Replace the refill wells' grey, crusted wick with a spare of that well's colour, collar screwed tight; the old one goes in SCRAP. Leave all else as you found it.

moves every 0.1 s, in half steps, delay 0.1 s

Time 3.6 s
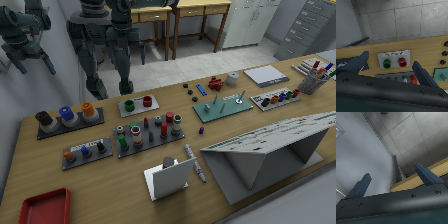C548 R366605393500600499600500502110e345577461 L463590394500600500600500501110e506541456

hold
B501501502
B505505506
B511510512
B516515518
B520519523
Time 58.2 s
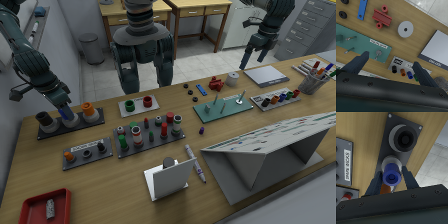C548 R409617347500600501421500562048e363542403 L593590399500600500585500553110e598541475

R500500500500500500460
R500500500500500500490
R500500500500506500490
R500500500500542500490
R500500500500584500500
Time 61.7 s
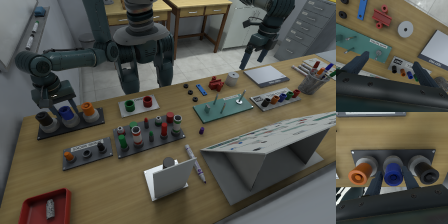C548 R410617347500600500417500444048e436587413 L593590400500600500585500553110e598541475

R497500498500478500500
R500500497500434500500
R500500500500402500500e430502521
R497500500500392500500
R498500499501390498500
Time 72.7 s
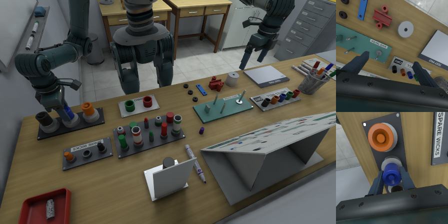C548 R408618347500600499528499404038e407584420 L593590399500600500585500553110e598541475

R506500502502602501500
R506500502502602501500
R506500502500602500500
R507500501500592500500e564500484
R506500499500574500500
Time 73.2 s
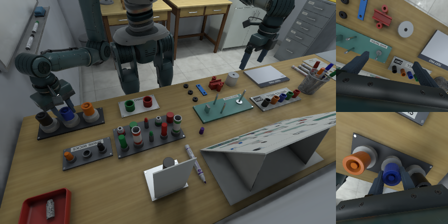C548 R408618347500600500438500422038e427588416 L593590399500600500585500553110e598541475

R506500499500550500500
R503500502502526501500
hold
hold
R501500506500502500512
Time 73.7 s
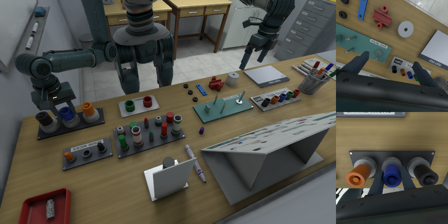C548 R409618346499600500418500443038e435587414 L593590399500600500585500553110e598541475

hold
hold
hold
R500496497500500500509
R500476497e516496482
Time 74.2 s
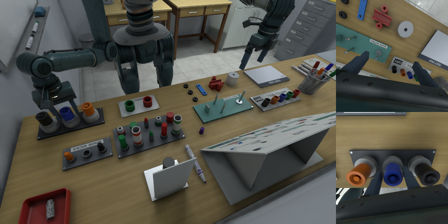C548 R409619347500600500417500444055e435587414 L593590399500600500585500553110e598541475

R498452496e582480447
R500432497499500502519e636454411
R503416500500500500500e640428393
R503416502503500500520e601422404
R502432501e561436431
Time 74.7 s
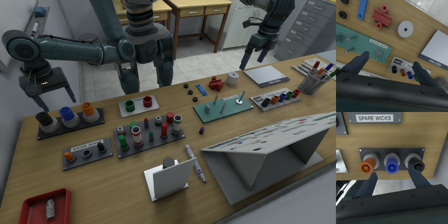C548 R409604346500600499417499444077e458578397 L593590399500600500585500553110e598541475

R499458502e532460459
R500482500e514482483
R500496500
hold
hold
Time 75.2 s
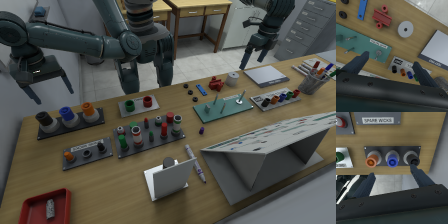C548 R409594347500600500417500444088e466569387 L593590399500600500585500553110e598541475

hold
hold
hold
hold
hold
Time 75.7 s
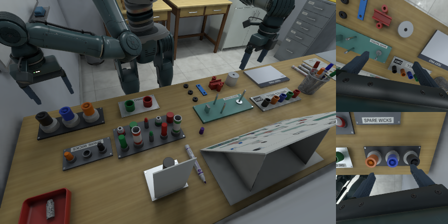C548 R409594347500600501417500444088e466569387 L593590399500600500585500553110e598541475

hold
hold
hold
hold
hold
